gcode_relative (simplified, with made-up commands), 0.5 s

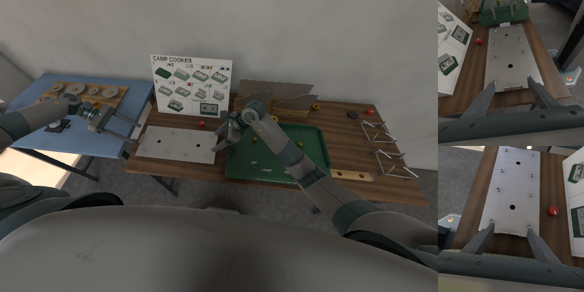R 494 77 75, -1 53 -85, 100 2 0, 84. L 488 488 75, 1 -74 -67, -100 -1 0, 84. Base. Head 8 60. Camera 121 12 691, 49 7 -87, 14 -99 0

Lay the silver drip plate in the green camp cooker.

T1 G91 G1 X-1.1 Y4.3 Z-23.6
T2 G91 G1 X-0.9 Y-12.0 Z-24.7 A0.0 B-0.4 C0.0 S84.0
